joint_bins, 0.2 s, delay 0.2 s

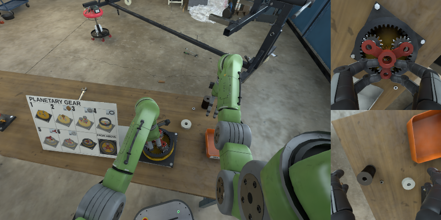R joints 23 13 58 39 125 141 -43, 550 -396 130, 0 0 -100, -82 57 0, 126, tips 19 -94 133, 18 93 134, -18 95 133, -18 -94 133. L joints -33 -18 76 50 52 -138 93, 426 -27 89, 0 0 -100, -99 -14 0, 26, tips 18 22 129, 18 -20 129, -18 -17 129, -18 18 129. Torso joints 774. Base. Head -13 53. Camera 106 -19 753, 59 -14 -80, -23 -97 0

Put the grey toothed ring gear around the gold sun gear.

128 128 128 128 128 128 128 255 128 128 128 128 128 128 128 128 128 128 128 128 128 128 123 129 124 134 124 23 128 128 128 128 128 128 128 128 128 128 128 128 128 128 128 128 128 128
